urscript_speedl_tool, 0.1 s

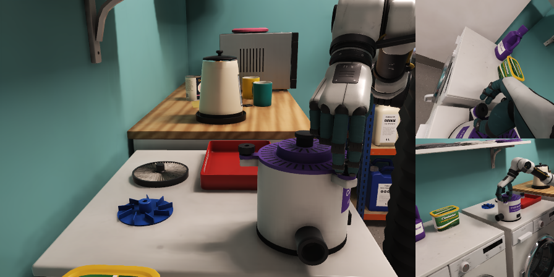R 200 182 494, 1 100 -1, -47 0 -88, 38, tips 15 20 125, 23 73 126, 6 72 126, -10 40 64, -22 40 58. Base. Camera 354, -1 28 96, 100 3 0

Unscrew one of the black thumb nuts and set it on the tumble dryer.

speedl(in_tool([-0.005, -0.003, 0.001, -0.02, 0.04, 2.01]), a=5)
rq_move(153)
set_thumb([0.000, 0.000, 0.000])
set_index([0.000, 0.000, 0.000])
set_middle([0.000, 0.000, 0.000])
set_ring([0.000, 0.000, 0.000])
set_little([0.000, 0.000, 0.000])
set_base([0.000, 0.000, 0.00])
